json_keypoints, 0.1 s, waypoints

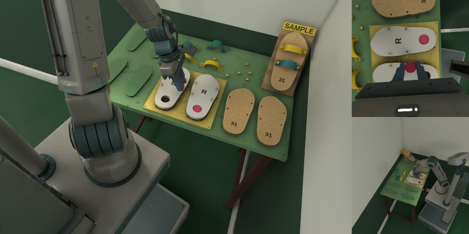R 420 -6 75, 9 -34 -93, -97 -26 0, 29. Base. Camera -94 -294 700, 50 29 -82, 55 -84 3
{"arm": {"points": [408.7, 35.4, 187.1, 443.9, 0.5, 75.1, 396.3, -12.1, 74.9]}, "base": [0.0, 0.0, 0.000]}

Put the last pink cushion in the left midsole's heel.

{"arm": {"points": [359.2, 60.8, 170.1, 388.8, 23.7, 58.0, 349.1, 14.7, 58.0]}, "base": [0.0, 0.0, 0.001]}
